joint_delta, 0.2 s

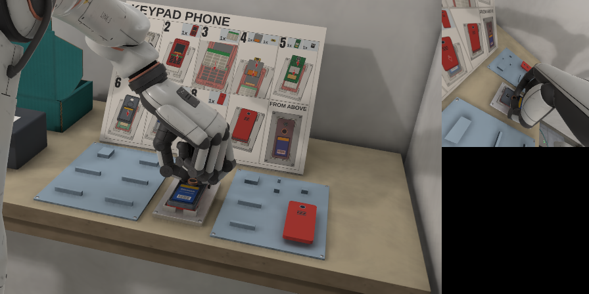R joints -4 18 96 -66 90 82, 609 -104 23, -2 -2 -100, -4 -100 2, 1, tips 24 50 155, 26 82 157, 9 62 95, -14 59 85, -30 58 77. Torso joints 321. Base. Camera -205 -249 486, 90 11 -42, 17 -98 10

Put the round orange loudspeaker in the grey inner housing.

R500500500500500500502t500498500i500501500m500499500r500500500l501500500 B500500500
